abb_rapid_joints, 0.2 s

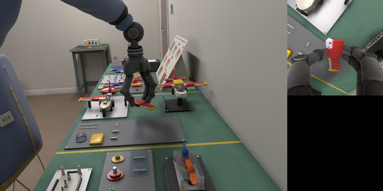R joints 136 14 -113 108 -66 38 143, 653 57 77, 2 0 -100, 76 65 1, 45, tips 0 -35 176, 15 33 178, -15 33 178. Torso joints 340. Base. Camera 728 -858 398, -6 95 -32, 100 4 -6
MoveAbsJ [136.3,14.1,-113.5,107.8,-65.5,38.0,142.5], vmax, fine, tool0;
g_MoveTo 45.2;
Set_thumb [0.0,-35.0,175.8];
Set_index [15.2,32.7,177.8];
Set_middle [-15.2,32.8,177.6];
Set_torso [340.4];
Set_base [0.0,0.0,0.0];

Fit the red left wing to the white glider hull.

MoveAbsJ [137.4,12.0,-111.9,108.7,-63.7,39.4,134.4], vmax, fine, tool0;
g_MoveTo 30.8;
Set_thumb [0.0,-21.2,172.3];
Set_index [15.2,21.3,175.8];
Set_middle [-15.2,22.4,175.5];
Set_base [-0.1,0.0,0.0];
